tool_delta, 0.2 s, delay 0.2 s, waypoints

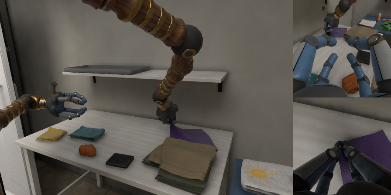R 144 460 1172, 29 72 63, 55 41 -73, 1, tips 0 -8 183, 9 1 183, 3 13 183, -12 0 181. L -350 296 996, 99 13 3, 11 -70 -70, 44, tips 0 32 179, 32 0 179, 0 -32 179, -32 0 179. Base. Camera 545, -1 25 97, 100 3 0

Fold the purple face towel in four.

R485479491501497509499t500524487i468499481m497469480r528501482 L501500500500500500501t500499500i500500500m500500500r500500500 B500500500
